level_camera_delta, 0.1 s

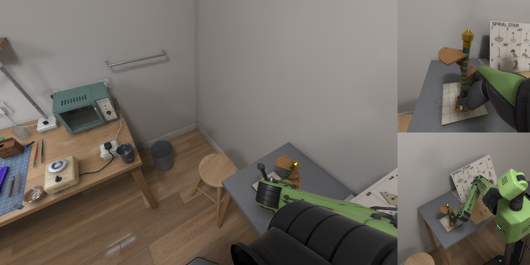R 304 629 308, -3 88 47, 100 2 4, 0, tips 16 38 124, 17 54 126, 6 44 67, -10 42 60. Base. Head -29 46. Camera 735, 0 72 70, 100 0 0

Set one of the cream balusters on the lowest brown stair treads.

R500506500500500500501t501505499i501495498m500500500r500500500 B500500500
